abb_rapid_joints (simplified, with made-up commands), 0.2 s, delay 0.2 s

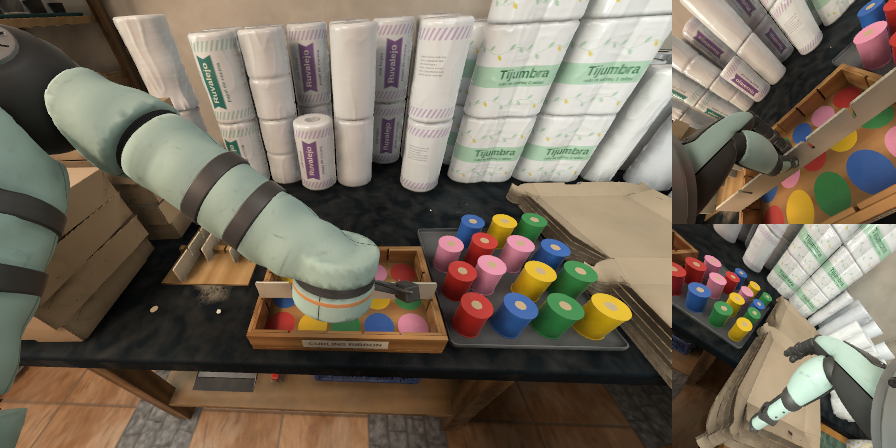R joints -34 82 77 126 125 -100 55, 350 -438 207, -1 0 -100, 100 0 -1, 81, tips 13 -10 103, 18 89 104, 3 90 105. L joints 130 50 -107 133 -140 96 -78, 443 86 93, 6 0 -100, -95 -31 -6, 0, tips 12 -31 105, 17 -43 106, 3 -45 105. Torso joints 176. Base. Head 14 29. Camera 193 21 450, 73 21 -65, 24 -97 -5
T_ROB_R: MoveAbsJ [-33.7,82.5,76.7,125.9,125.2,-99.8,54.5], v10, fine, tool0;
T_ROB_R: g_MoveTo 80.6;
T_ROB_R: Set_thumb [12.6,-10.3,103.3];
T_ROB_R: Set_index [17.8,89.0,104.3];
T_ROB_R: Set_middle [3.4,89.6,105.3];
T_ROB_L: MoveAbsJ [130.2,50.0,-106.5,132.6,-140.3,95.9,-78.0], v10, fine, tool0;
T_ROB_L: g_MoveTo 0.3;
T_ROB_L: Set_thumb [12.2,-31.0,104.8];
T_ROB_L: Set_index [17.2,-42.6,105.5];
T_ROB_L: Set_middle [3.4,-45.2,105.1];
Set_torso [175.5];
Set_base [0.0,0.0,0.0];
Set_head [14.1,28.8];

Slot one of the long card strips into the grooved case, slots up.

T_ROB_L: MoveAbsJ [129.3,49.2,-107.1,132.6,-141.5,95.9,-76.9], v30, fine, tool0;
T_ROB_L: Set_thumb [13.6,-36.2,102.9];
T_ROB_L: Set_index [17.3,-43.5,105.0];
T_ROB_L: Set_middle [3.5,-44.5,104.8];
Set_base [0.0,-0.1,0.0];
